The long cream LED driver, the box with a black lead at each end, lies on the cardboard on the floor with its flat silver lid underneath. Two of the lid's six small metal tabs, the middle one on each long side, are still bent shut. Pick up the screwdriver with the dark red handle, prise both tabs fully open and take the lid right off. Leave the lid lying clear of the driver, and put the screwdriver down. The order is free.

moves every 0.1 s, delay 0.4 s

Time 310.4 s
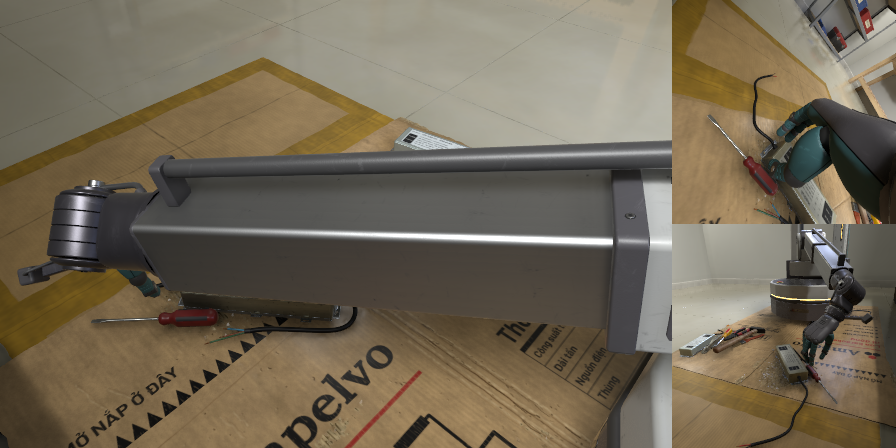C543 R433637373511599504478498598037t515522622i524573623m506573623r491531578l481532571e460580337

hold
hold
R502505499499501504500
R503512498498502509500
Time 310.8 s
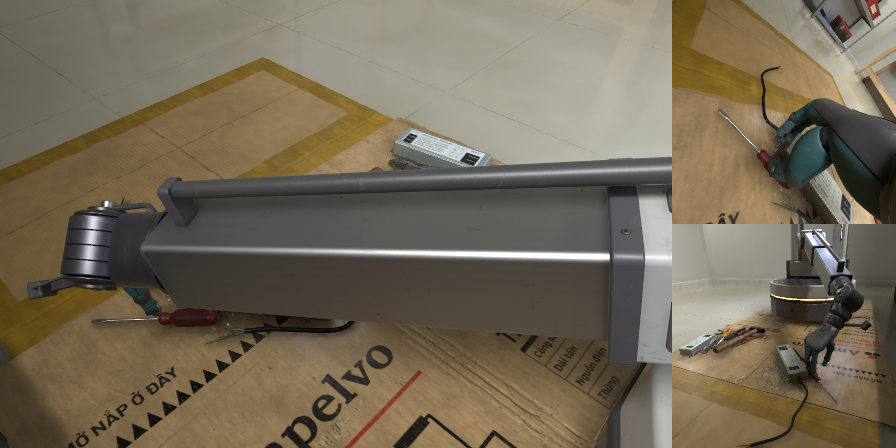C543 R433640372509600502480500598037t515522622i524573623m506573623r491531578l481532571e461583337

R504517497498502511500
R504518496498502510500
R503516497499502506500
R501514499499501503500
R500513500
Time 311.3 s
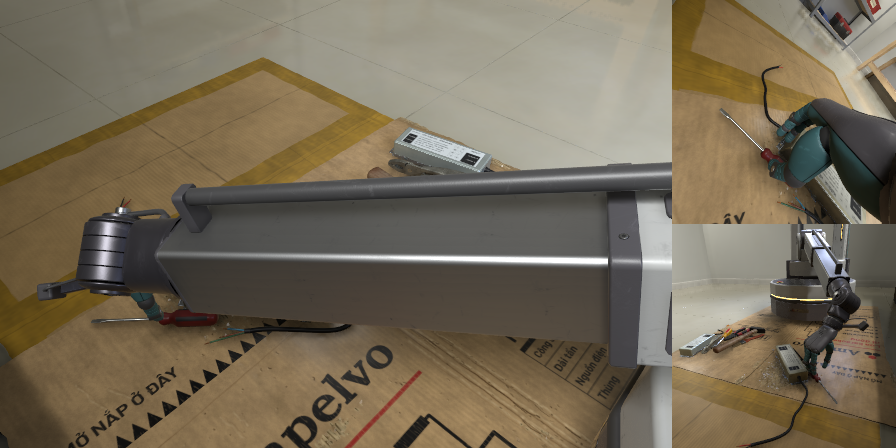C543 R433645371499600500482500598037t515522622i524573623m506573623r491531578l481532571e465586337

R500512501
R500507501
hold
hold
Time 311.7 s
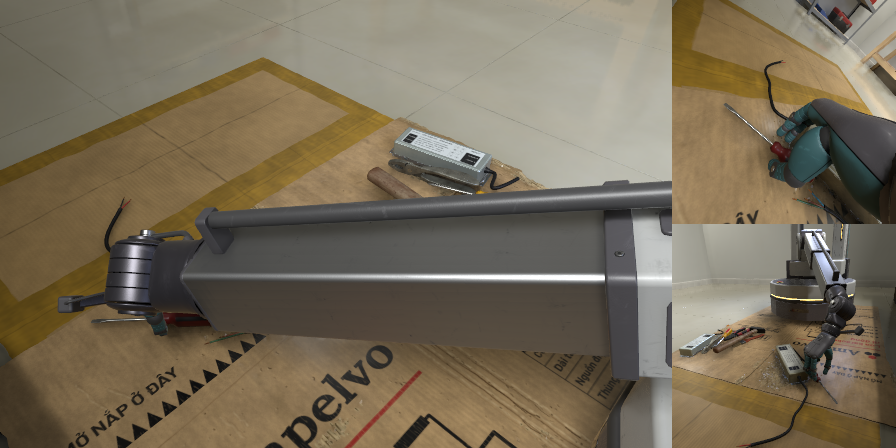C543 R434651370493600498483500599037t515522622i524573623m506573623r491531578l481532571e468592337

Rt500501500i499498500m500497500
Rt500505500i499495500m500494500
hold
Ri500495500m500494500
Rt500504500i500495500m500494500
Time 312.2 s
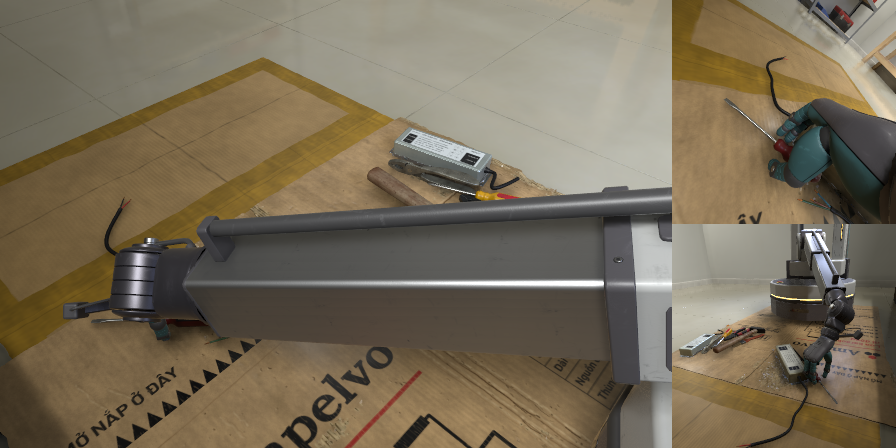C543 R434653370493600498483500599036t515522622i524573623m506573623r491531578l481532571e468594337

Ri500495500m500494500
Rt500504500i500495499m500494499
Rt500504500i500495499m500494499
Rt500504500i500496499m500494499
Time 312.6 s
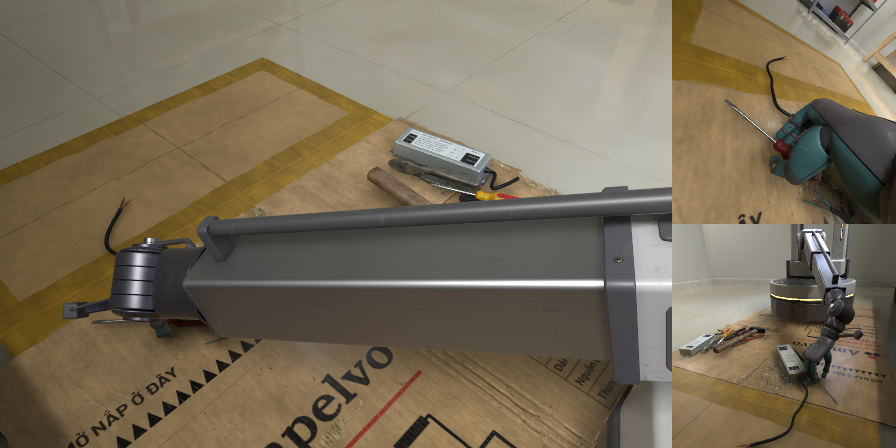C543 R434653370493600498483500599024t515527622i523567623m506565623r491531578l481532571e468594337

Rt500504500i500498500m500499500
Rt500499500m500501500
hold
Rt501506498i500501500m500496498r500500499l501500500
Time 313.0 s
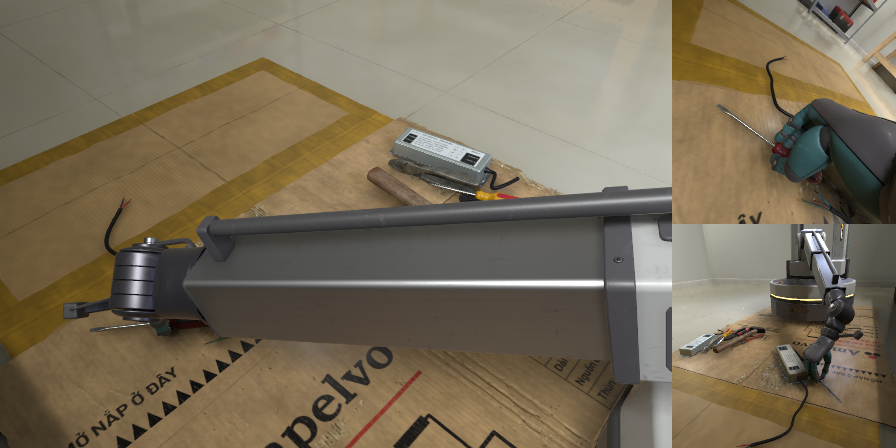C543 R434653370493600498483500599015t515530622i523561622m506559623r491531578l481532571e468594337

Rt502516495i499497499m500491497r500499496l501500497
Rt502518494i499495498m499491496l502499496
Rt501515495i499493498r500499496
Rm499490496r500499496l502500496
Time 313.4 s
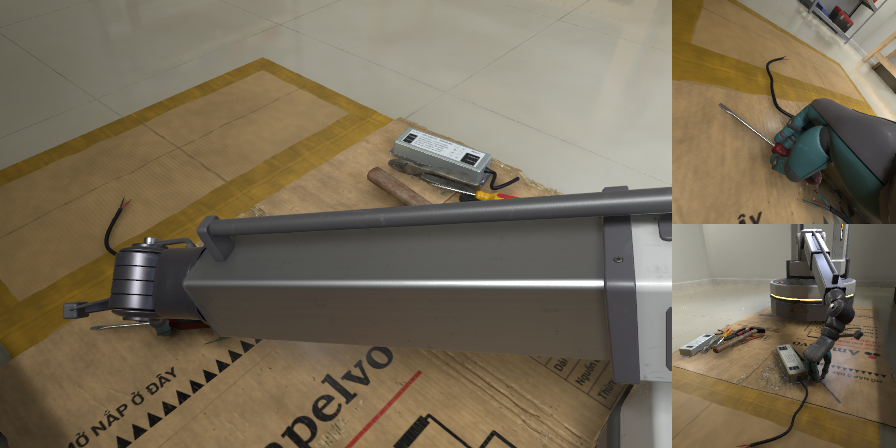C543 R434653370493600498483500599015t515530622i523560622m506560623r491531578l482532571e468594337

Rt500515495i499492498r500499496l502500496
Rr500499496
Rt500516494r500499496l501499496
Rr500499496l500499496
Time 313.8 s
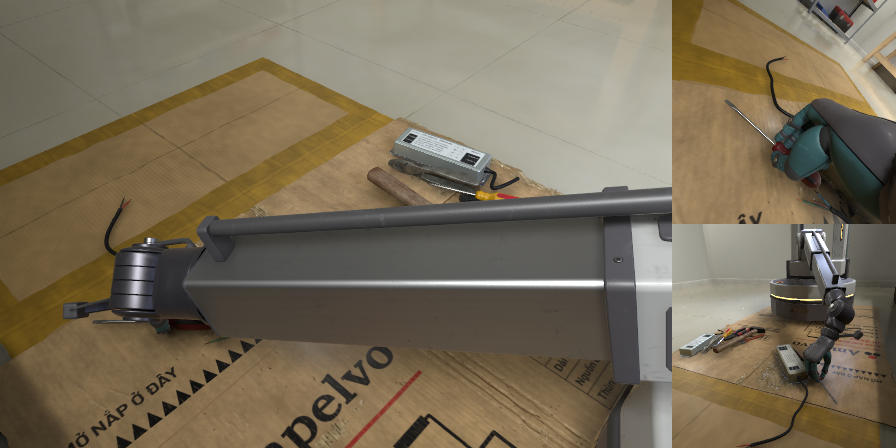C543 R434653370493600498483500599012t516533621i523561622m506558623r492530574l483531566e468594337

Rt501517493m500490495r500499496
Rr500499496l500500497
Ri499492498m499489495r500500496
Rt500518493r500500496
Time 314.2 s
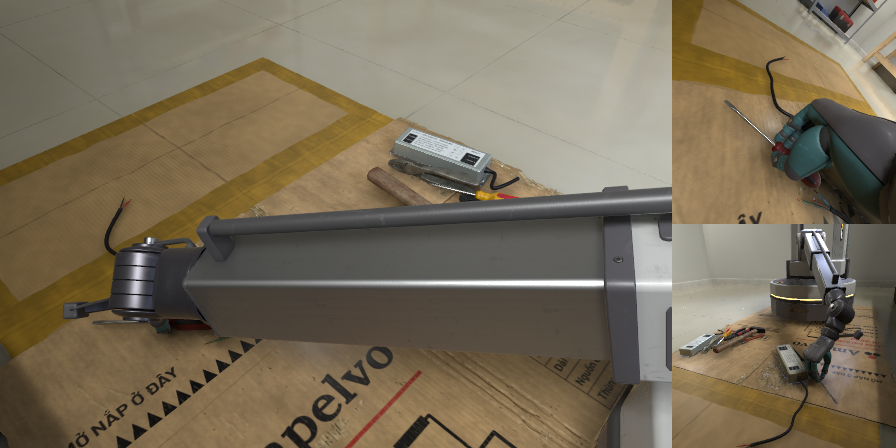C543 R434653370493600498483500599011t515533622i523560622m506558623r492529570l484530561e468594337

hold
hold
R500494498t501519492i498491497m500488494r500500497
R500488496
R500481496t501520492
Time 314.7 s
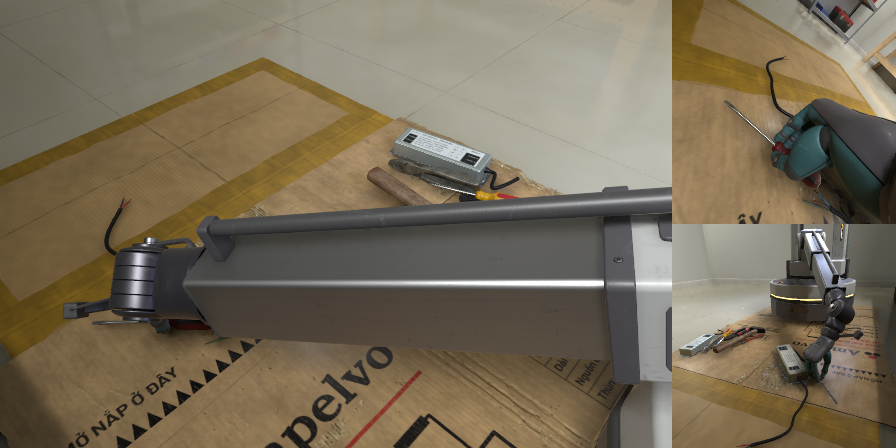C543 R434653370493600498483500599011t515534621i524560622m506558623r492528566l483530557e468594337

R500478498r500501498l501501500
R500475499
R500474500
R499478500
R500485500
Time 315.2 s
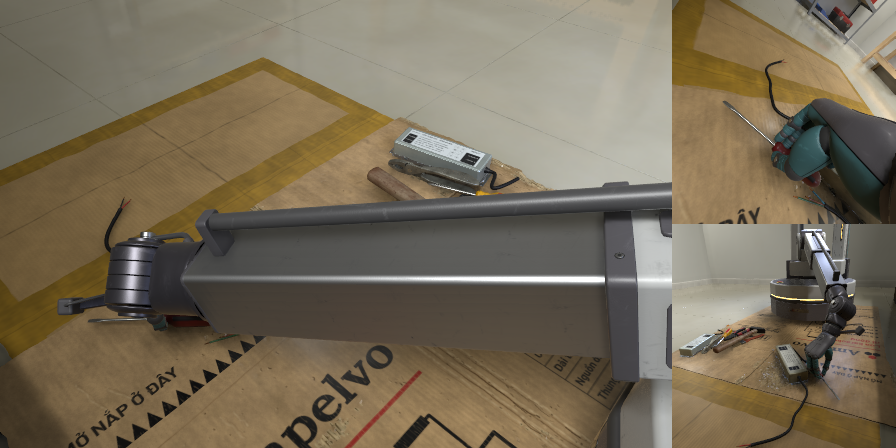C543 R434647369493600499483500599011t515534621i523560622m507558623r492528564l483530557e468588336

R500491500
hold
hold
hold
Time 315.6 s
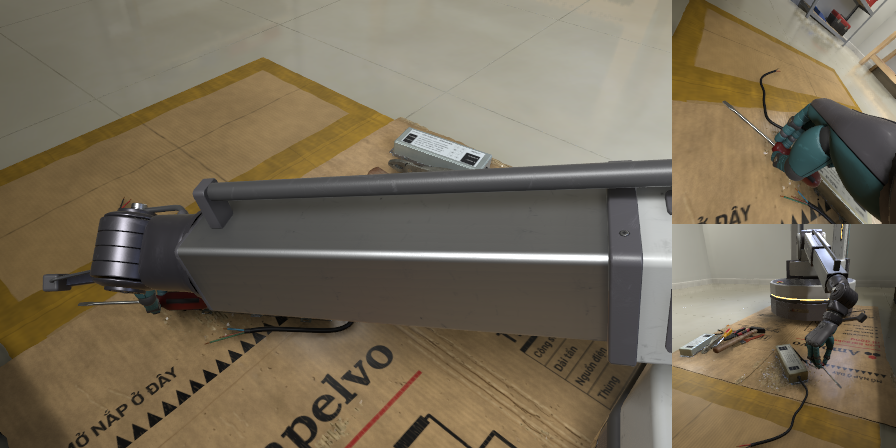C543 R434638369493600498483500599011t515533621i523560622m507558623r492529564l483531556e468580335

R505497509500495500500
R512495519500490500500
R520494528500485500500
R524496531500482500500
R528497534500481500500
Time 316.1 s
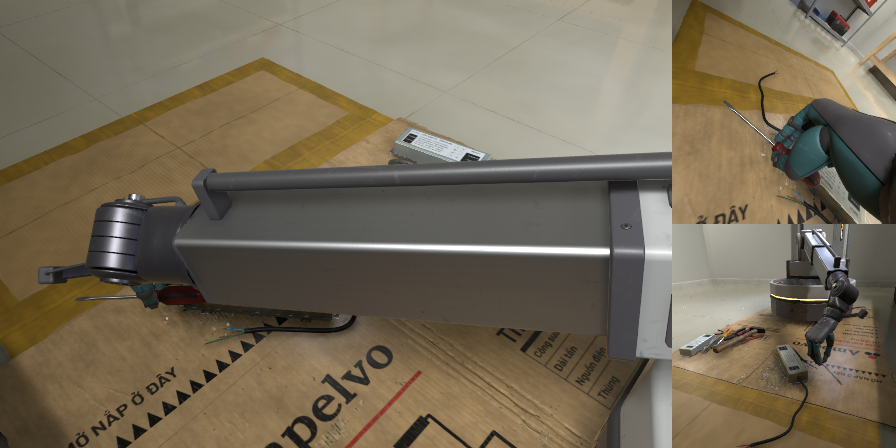C543 R434636369493600498483500599011t515533621i523560622m507558623r492529564l483531556e470579337

R530498534501480500500m498487494l500500501
R530499534501480501500
R530500534500480501500
R530499534500481500500
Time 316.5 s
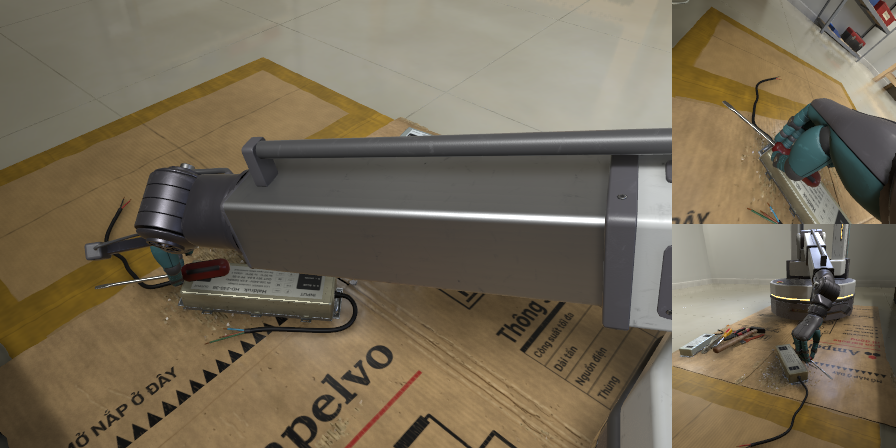C543 R442635380494600497461501592011t515533621i523560622m507558623r492529564l483531556e484577350

R530499534500481500500
R530499534500480500500
R530500534500480500500
R530499534500480500500
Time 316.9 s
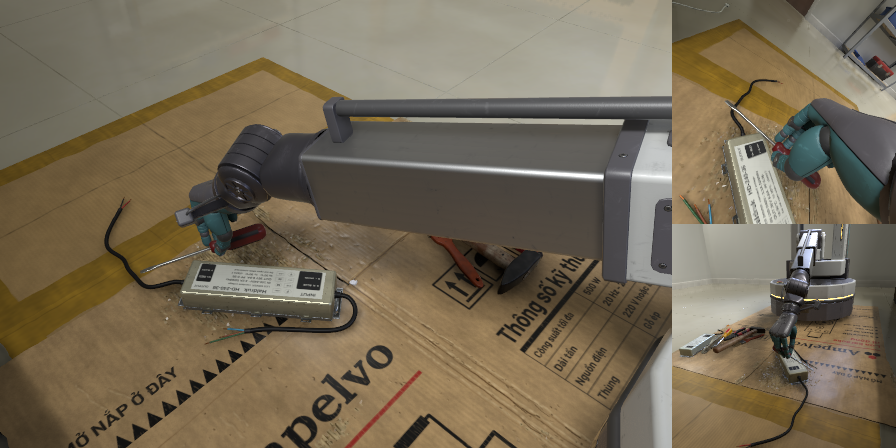C543 R455634394494600495437500577011t515534621i523560622m506558623r492529564l483531556e500577367

R530500534501480500500
R528504533501480499500t500519492
R524510530500482499500
R516517524500486500500
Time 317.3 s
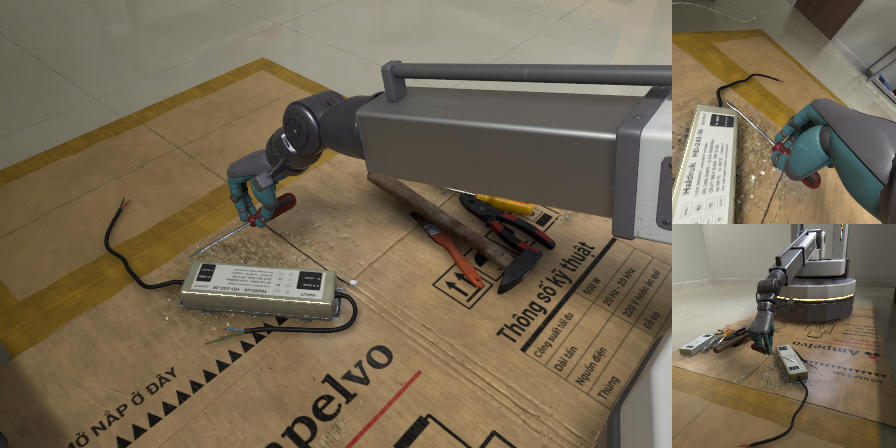C543 R468634408495600494418500557011t515534621i523560622m506558623r492529564l483531556e514577385

R509523518500490500500
R504526513500493500500
R501526509500495500500
R500521506
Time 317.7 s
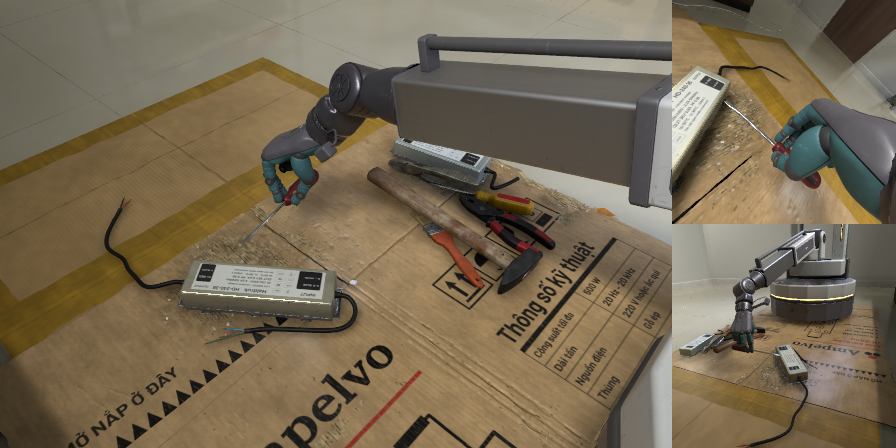C543 R479637421497600493406500533011t515533621i523560622m506558623r492529564l483531556e523581402

R501517503500499499500
R501513500
R500511500
R499506500
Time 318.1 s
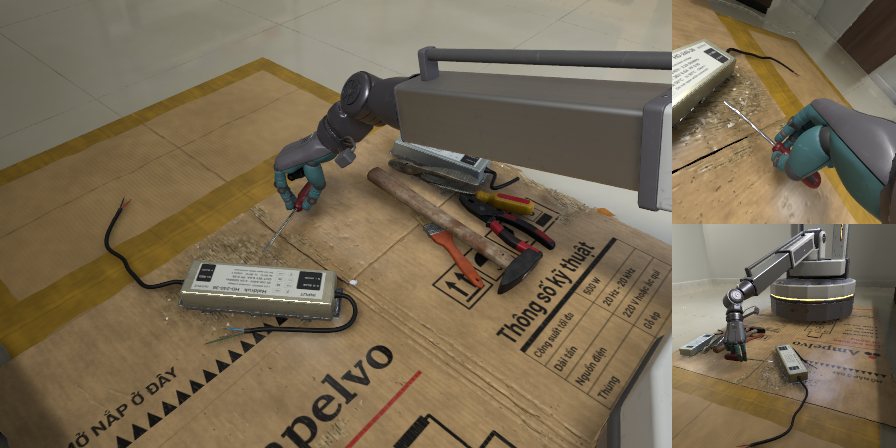C543 R480647426498600493403499524011t515533621i523560622m506558623r492529564l483531556e524590409

hold
hold
R500501500
hold
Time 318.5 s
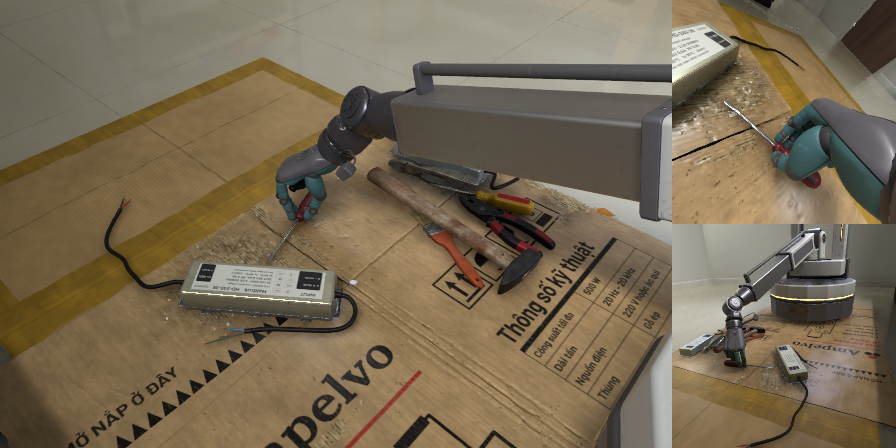C543 R480653427499600493403500523011t515533621i523560622m506558623r492529564l483531556e523594409

hold
R500502500t499510497i500496499m500493497
Rt500501500i500501500m500501500r500500501
Rt500499500r500500501
Rm500501500r500500499
Rt500500499i500501500m500501500r500500499
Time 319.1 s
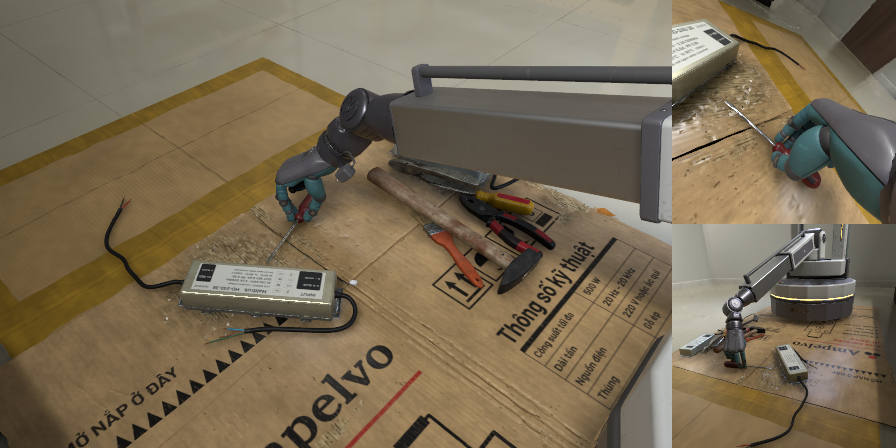C543 R480653427499600493403500523011t515533621i523560622m506558623r492529564l483531556e523594409

Rt500500499i500501500m500501500
Rt500496499i500506500m500505499r500500501
Rt500491500i500510501m500511500r500500505l499501504
Rt500489501i500514501m500514500r499501509l500500505
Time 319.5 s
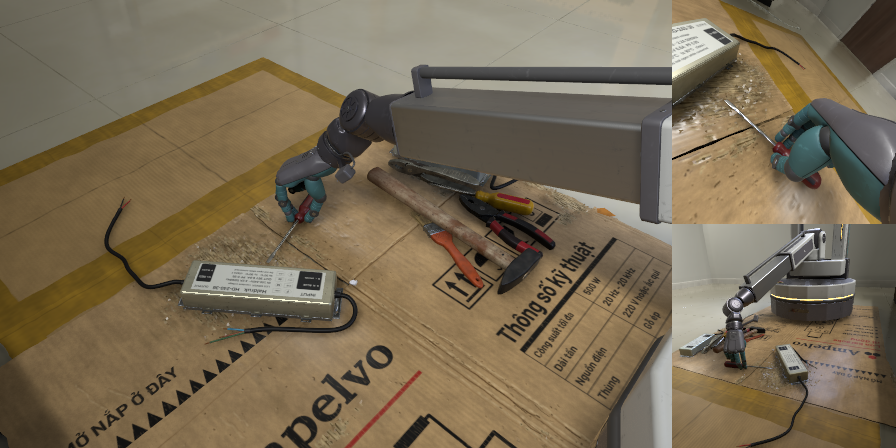C543 R480653427499600493403500523015t515531622i523562622m506560623r493529564l483531557e523594409

Rt500489501i501514501m500514500r499501508l500500509
Rt500490501i501513500m501511500r499502508l500501507
Ri500507500l499501507
Rl500500502
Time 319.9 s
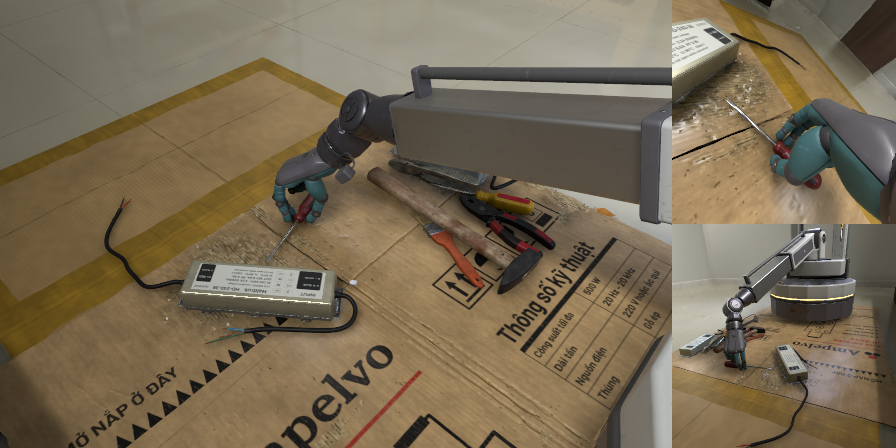C543 R480653427499600493403500523032t515524621i523571623m506570623r492529569l482532560e523594409

Ri500499500r500501502l500500504
Ri500498500m500501500
hold
hold
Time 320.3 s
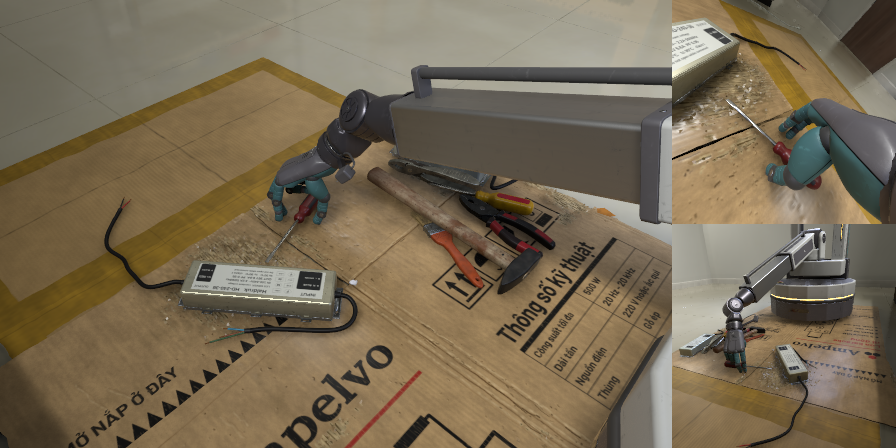C543 R480653427499600493403500523053t515514622i523583623m507580623r491531577l482532568e523594409

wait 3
R503499504502504500500
R505499508503508499500
R507499512505512499500
R508499515506514498500
R508500515506512498500
R507500514504509498500
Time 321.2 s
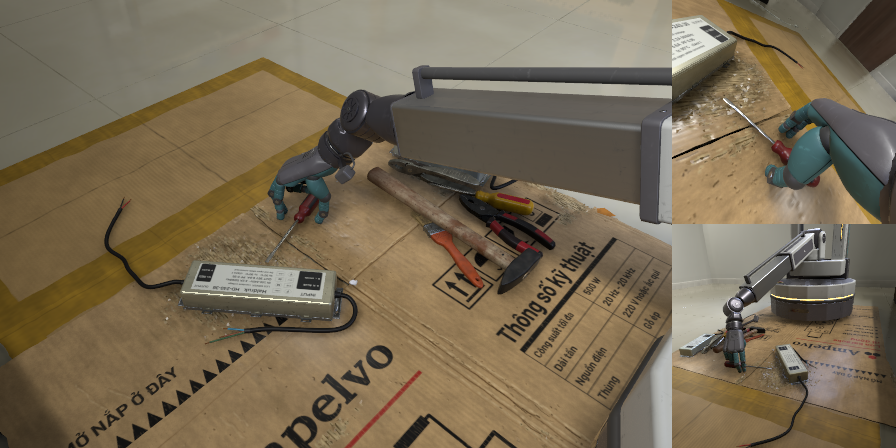C543 R481653428499600495404500529053t515513622i523581623m507581623r491532578l482532570e524594408

R506501512502505499500
R506501511
R504501507
hold
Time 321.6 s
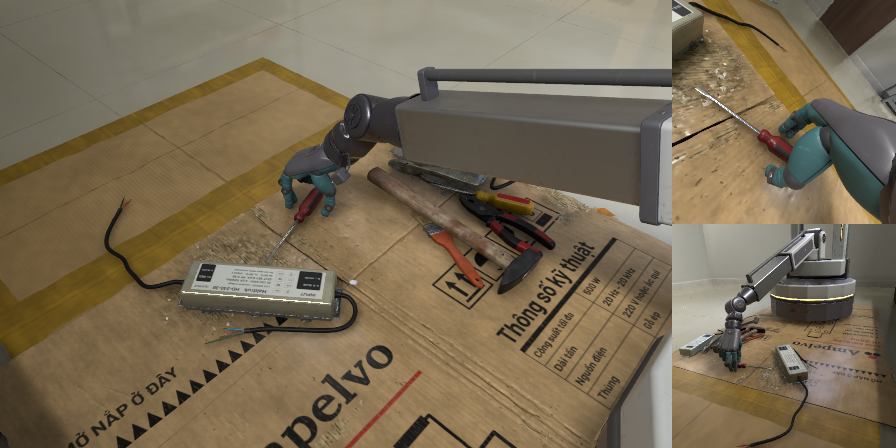C543 R484653434501600502410500544053t515513622i523581623m507581623r491532578l482532570e525593406

hold
hold
Rt500503500i500499500m500496500
Rt500505500i500497500m500495500
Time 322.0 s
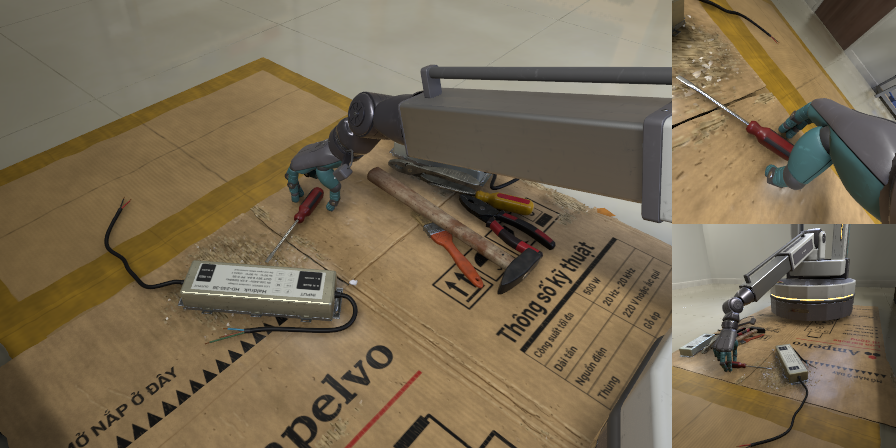C543 R486653437501600503411500546053t515513622i523581623m507581623r491532578l482532570e526594409

Rm500495500
Ri500497500m500495500
Ri500497500m500495500
Ri500496500m500495500
Rt500502500i500494500m500495500
Rt500504500i500493500m500495500
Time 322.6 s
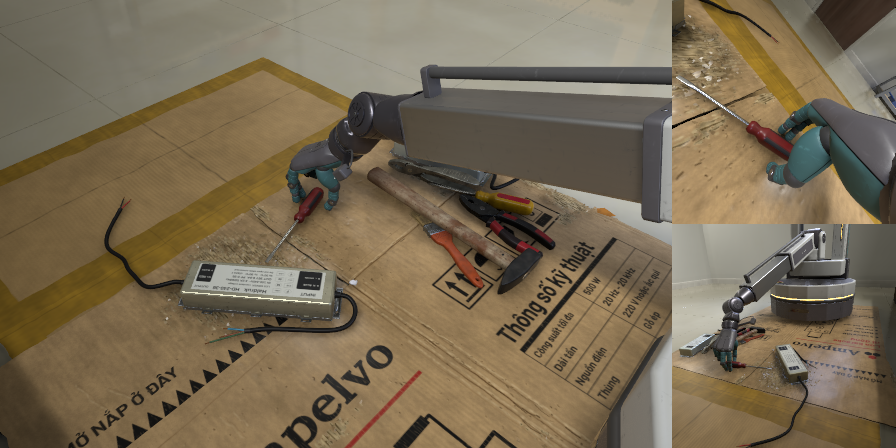C543 R486653437501600503411500546044t515518622i523578623m507575623r491532578l482532570e526594408

Rt500505500i500493500m500495500
Rt500506500i500493500m500495500
Rt500506500i500493500m500495500
Rt500506499i500493499m500495500
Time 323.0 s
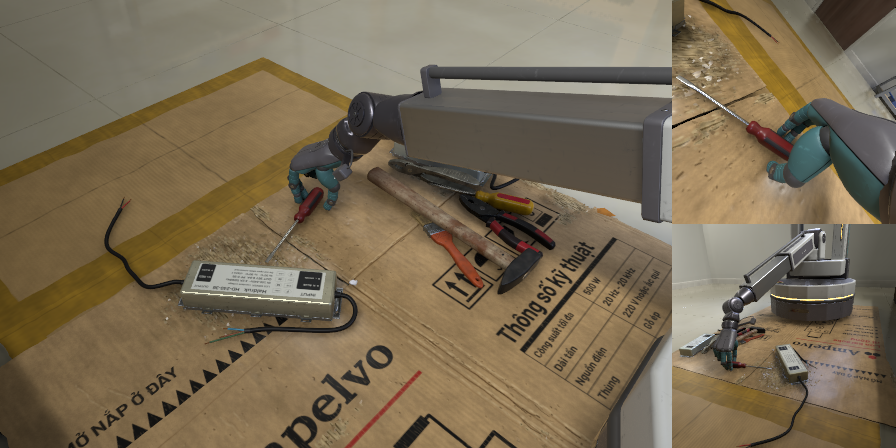C543 R486653437501600503411500546036t515520622i523572623m507569623r491532578l482532570e526594408

Rt500506500i500493499m500495500
Rt500506500i500497500m500495500
Rt500502499i500501500m500499499
Rt502519493i499492498m499491496r500499497l500500499
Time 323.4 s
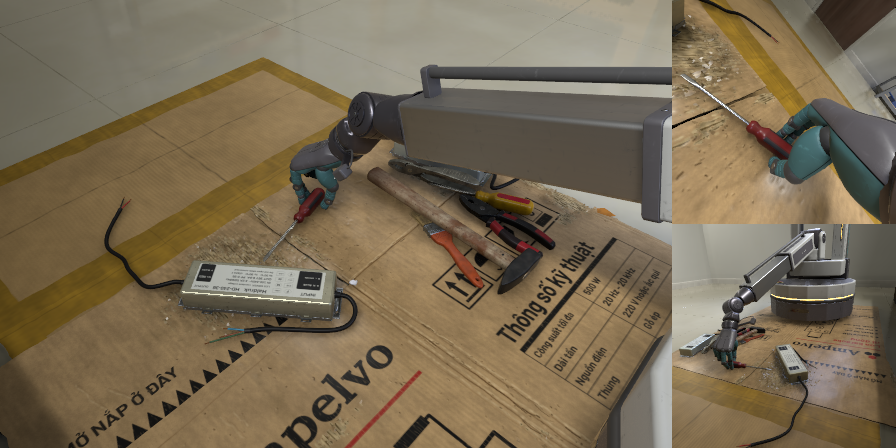C543 R486653437501600503411500546022t515527622i524564623m507563623r491532578l482532570e526594408

Rt504535483i497483495m498483491r500499496l501499497
Rt506543474i496476491m498477487l501499496
Rt506542475m499477487r500499496l502499496
Ri498474490m500476486r500499496l502500496
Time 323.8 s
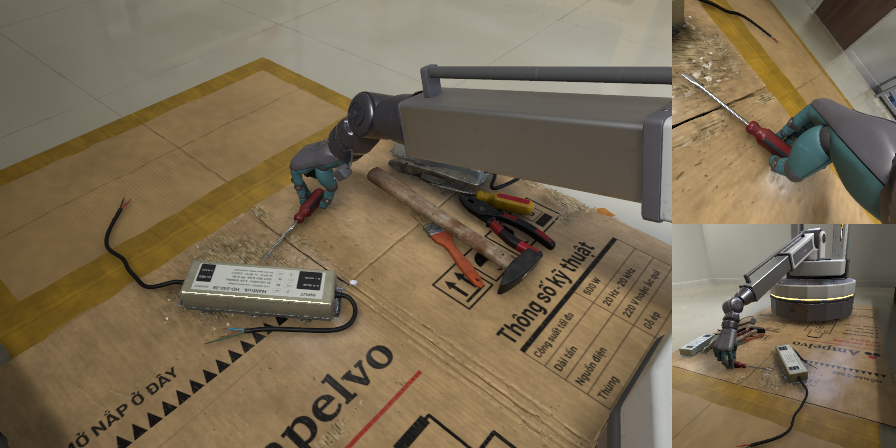C543 R486653437502600503411500546019t515528622i524563623m507561623r491532578l482532570e526594408

Rt506541476r500499496l501500496
Ri501473490r500499496l501499496
Ri499474490r500499496l500499496
Rt504541475r500499496
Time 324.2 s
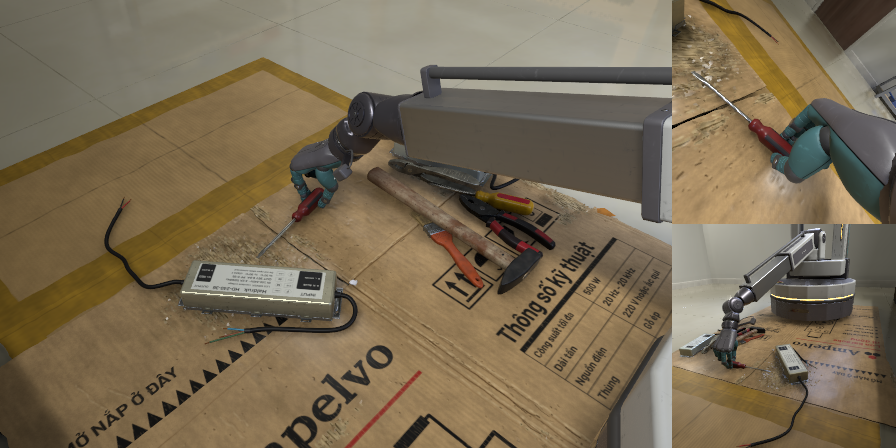C543 R486653437501600503411500545016t516531621i519563623m506561623r492530574l483531565e526594408

Rr500499496l500500498
Rr500499496l500501498
hold
Rt504541476r500500496
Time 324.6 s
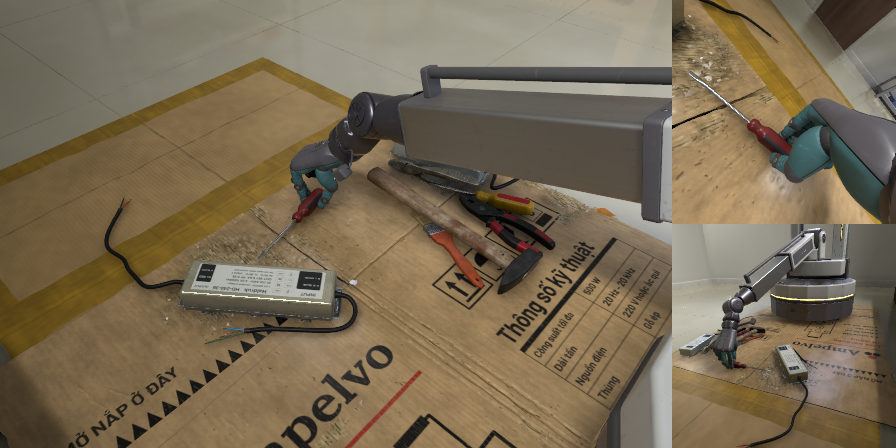C543 R486653437501600503411500546016t516531622i521562623m506561623r492529569l483530560e526594408

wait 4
R498491499504498498500t503541476r500500498l501500500
R496481498507496496500
R494473495510495494500
R494471494512495493500
R494471491514495493500
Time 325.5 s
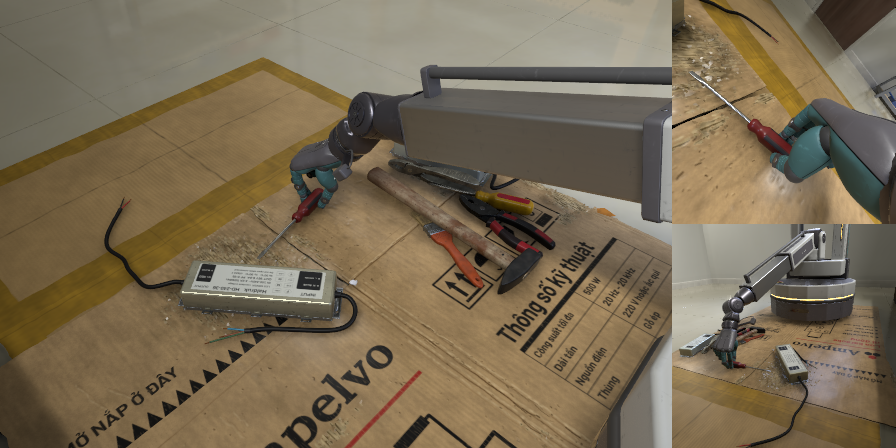C543 R486653437502600503411500545016t516531622i520562623m506561623r492528565l483531557e526593408

R494472489516495493500
R493474486517496493500
R493476485516497492500
R493477484516497492500t503541476m498475486
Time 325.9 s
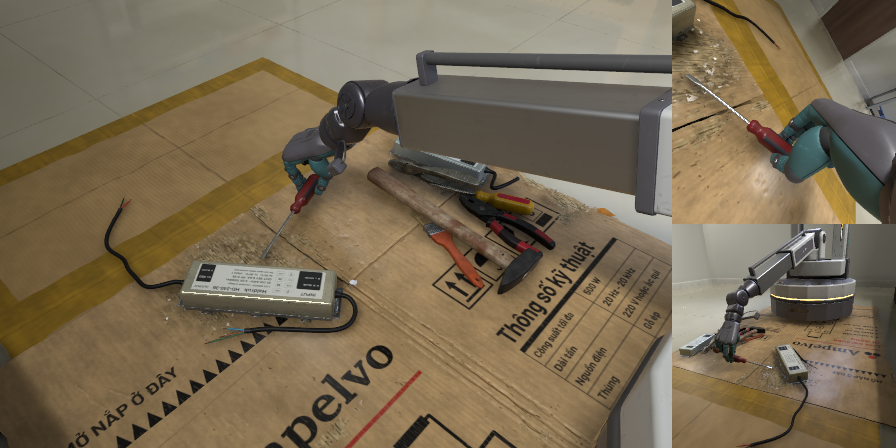C543 R484642436510598519408502539016t515531621i520562623m506561623r492528564l483531556e521583400

R492477483516496493500
R492479481517496493500
R492480480517496493500
R492482479517496493500
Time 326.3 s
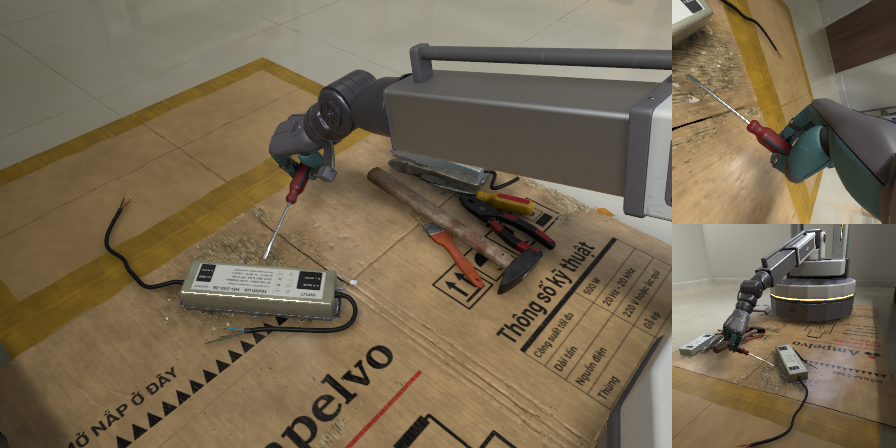C543 R482631431519589542406503535016t515531621i520562623m506561623r492528564l483531556e516576385

R491484479516495493500
R491487478516494494500
R491489478516493496500i499476491m498474485
R492490477516493496500
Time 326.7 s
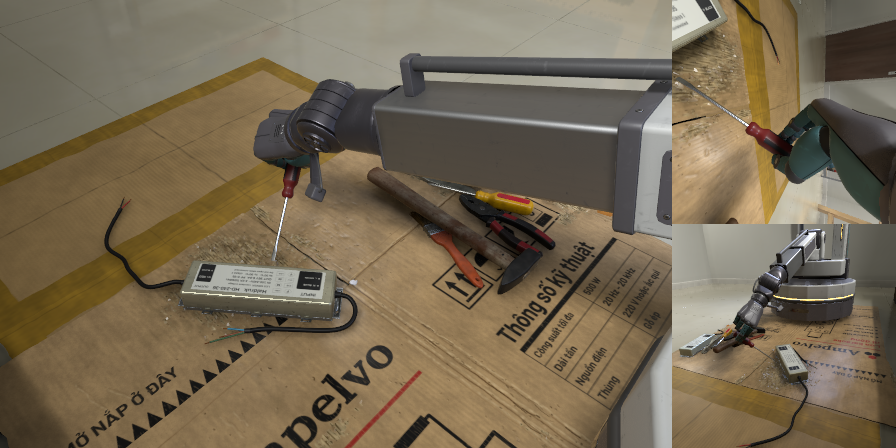C543 R478622424524574563405505530016t513530621i521561622m507561623r492528564l483531556e512574370

R492492477517492496500
R492494476517492496500i497480493
R492495475516492496500
R494496477515493496500
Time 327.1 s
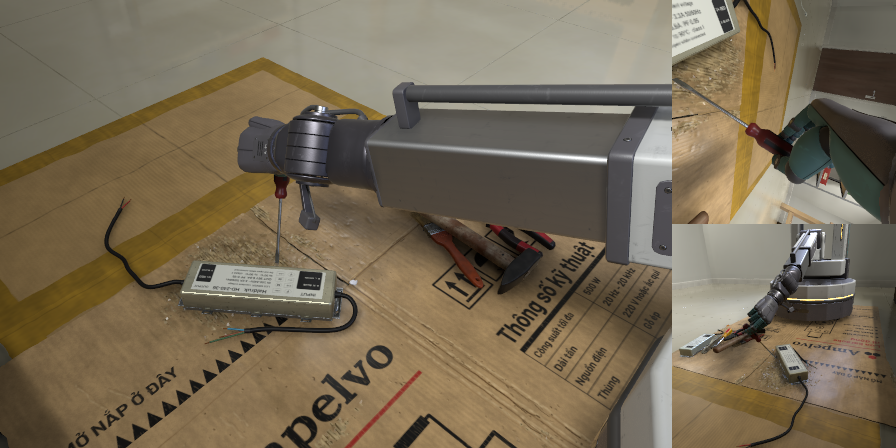C543 R475616416522556580403506523016t512530621i523561622m506561623r492528564l483531556e510576356

R495497479514493497500t509542476i496481493
R496498484510495498500
R498499490506497498500
R499499496503499499500
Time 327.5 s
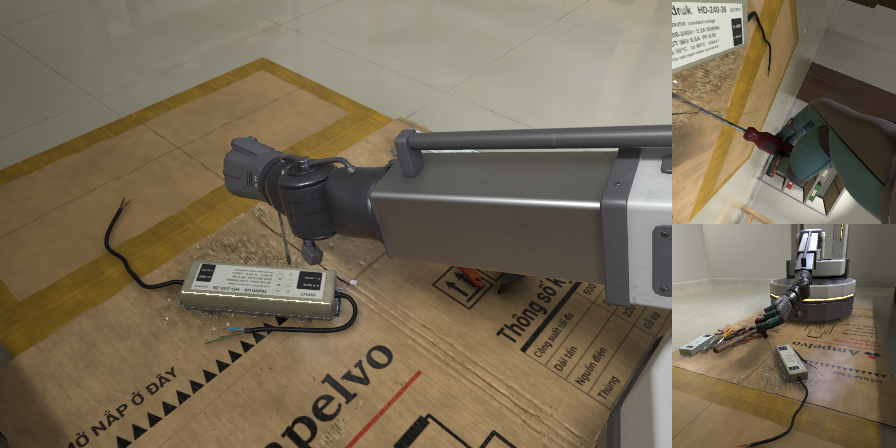C543 R471612406515534593401508514016t510530621i524559622m506561623r492528564l483531556e511581344

Rt510542476i497480493
hold
hold
hold
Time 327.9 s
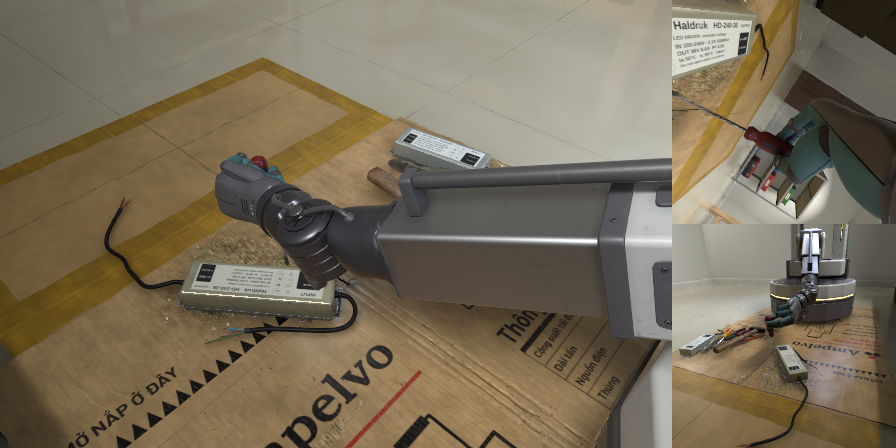C543 R469611400510522597401509509016t510530621i523560622m506561623r492528564l483531556e512584339

R500500501500501503500
R499501502499504507500t511542476
R498501503498506510500
R498502502498507512500
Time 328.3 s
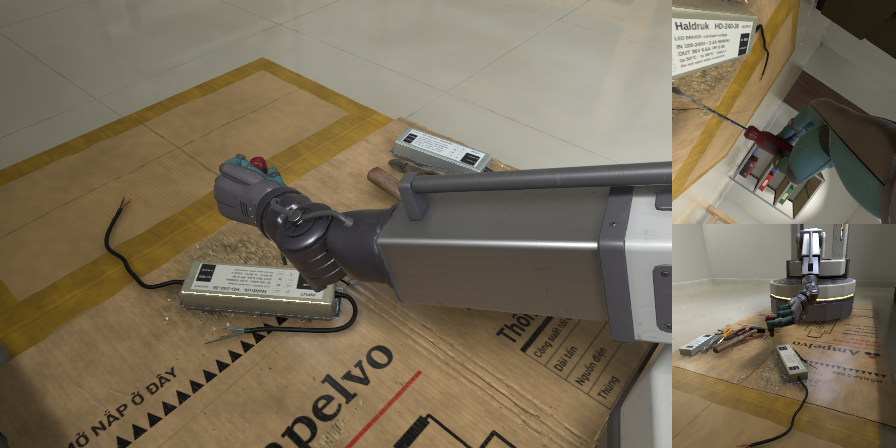C543 R469611400510521597401509509016t511530621i523560622m506561623r492528564l483531556e512584339

R498502500499506510500
R499503498500504507500
R499503496500502504500t507543475i497479492m499476486
R499503494
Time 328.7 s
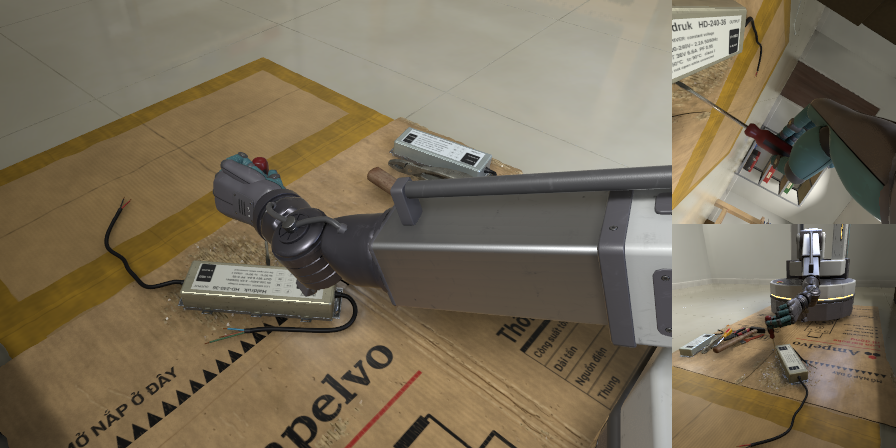C543 R469612401515525596401496516016t514529622i523560622m506560623r492528564l483531556e510586339

Ri499477491m499477486
Rt503543475i502474490m499478487
hold
Rt500543475i500476491m499480488
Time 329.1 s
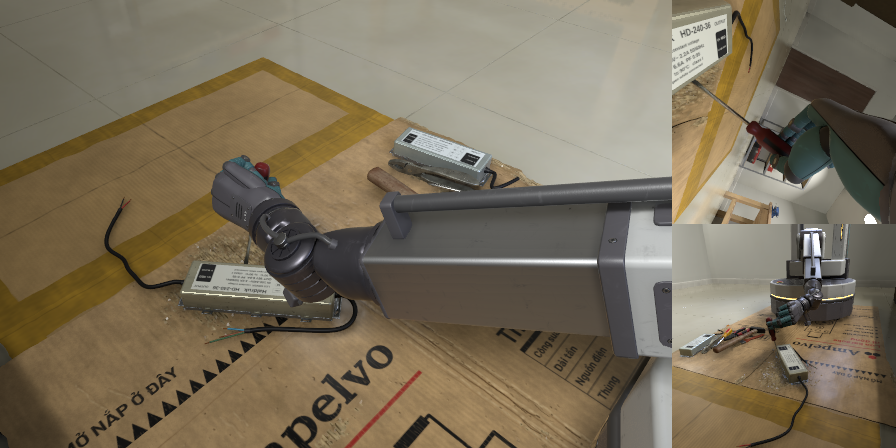C543 R468613399516526595403490520016t518529622i517561622m505558622r492528564l483531556e508589337

Rt500542477i497481493
R500500502t501539480i496485495m498480489
R501500505t504536483i496487496m498480489
R501500506t504534484
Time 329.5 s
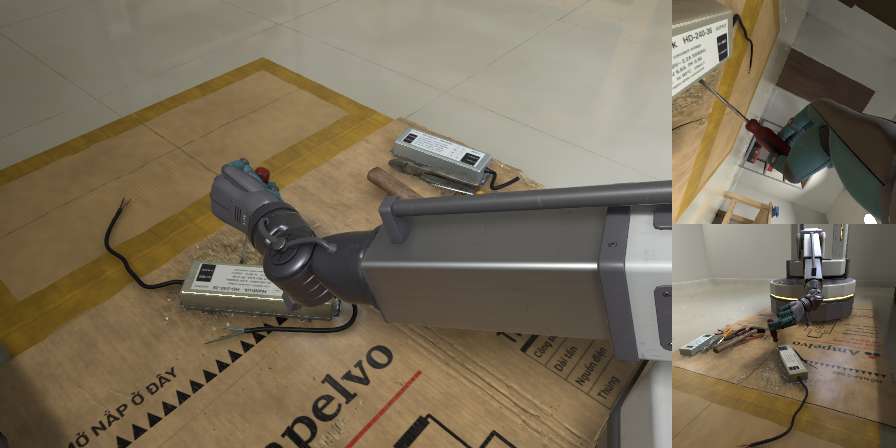C543 R468613399516526595402490520016t517528622i525560622m507559623r492528564l483531556e508589337

R501499506t504533485i498487496
Rt504532486i498488497
R500500502t504531486i498489497m496480490
Ri498490497m496481490
